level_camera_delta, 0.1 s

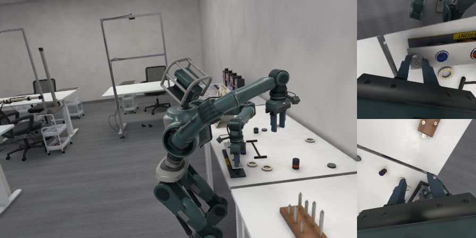R 374 419 1006, 1 100 1, -79 1 -62, 49. L 232 667 1179, 0 100 0, 36 0 93, 28. Base. Camera 747, -3 32 95, 99 11 0

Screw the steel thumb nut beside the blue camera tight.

L500500500499552500494
